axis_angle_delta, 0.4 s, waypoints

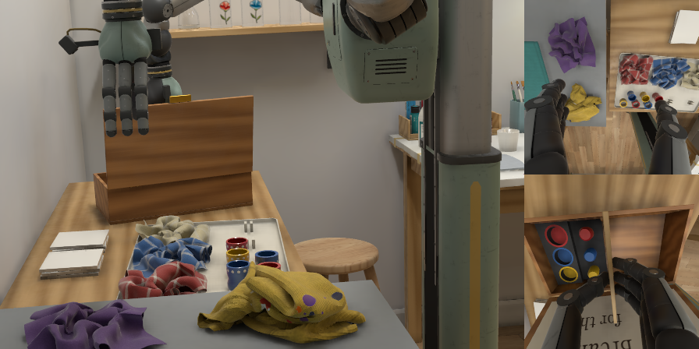R 497 -356 174, -5 -2 -100, -95 -31 6, 0, tips 0 -10 144, 23 8 146, 0 8 146, -23 8 146. L 495 381 331, -1 0 -100, 0 -100 0, 126, tips 0 76 145, 23 -74 147, 0 -74 147, -23 -74 147. Base. Camera 350 1644 511, -4 -98 -22, -100 5 -5

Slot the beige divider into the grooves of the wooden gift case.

right position: 0.1 -0.1 -1.2; gripper: 0.0; thumb: 0.0 1.9 -0.9; index: 0.0 -1.0 -0.5; middle: 0.0 -1.0 -0.5; ring: 0.0 -1.1 -0.5
left position: 0.0 0.0 0.0; rotation: -1.00 0.01 0.03 0.1
